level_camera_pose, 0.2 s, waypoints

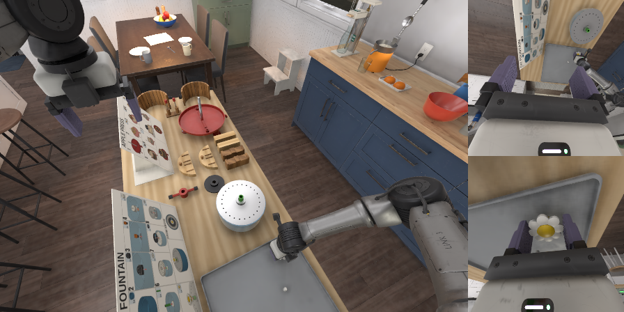R 177 803 197, 0 100 0, 92 0 38, 54. L -236 239 289, 0 100 0, 92 0 38, 94. Base. Camera 1698, 0 77 64, 100 0 0
R544701299500600500592500538054 L441560322500600500592500538094 B500500500

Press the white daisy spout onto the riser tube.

R542692302500600500592500538042
